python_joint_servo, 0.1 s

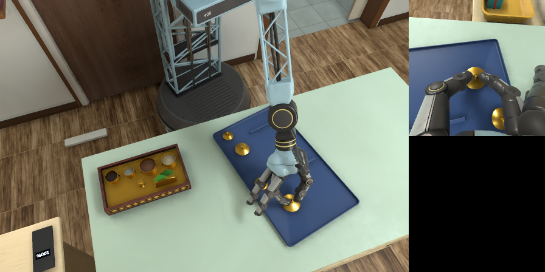R joints 13 51 -3 90 119 0 -28, 936 -250 43, 59 -20 -78, -28 -96 3, 11, tips 0 -21 175, 30 121 160, 0 14 176, -30 123 158. Torso joints 472. Camera 1080 -630 948, -46 26 -85, 54 84 -3
arm.servo_j([0.232, 0.893, -0.053, 1.573, 2.078, -0.002, -0.489])
arm.gripper.move(0.011)
arm.move_thumb(0.000, -0.021, 0.175)
arm.move_index(0.030, 0.121, 0.160)
arm.move_middle(0.000, 0.014, 0.176)
arm.move_ring(-0.030, 0.123, 0.158)
torso.move(0.472)

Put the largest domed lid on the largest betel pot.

arm.servo_j([0.229, 0.894, -0.056, 1.573, 2.080, 0.000, -0.488])
arm.gripper.move(0.020)
arm.move_thumb(0.000, -0.023, 0.176)
arm.move_index(0.030, 0.125, 0.157)
arm.move_middle(0.000, 0.021, 0.178)
arm.move_ring(-0.030, 0.124, 0.158)
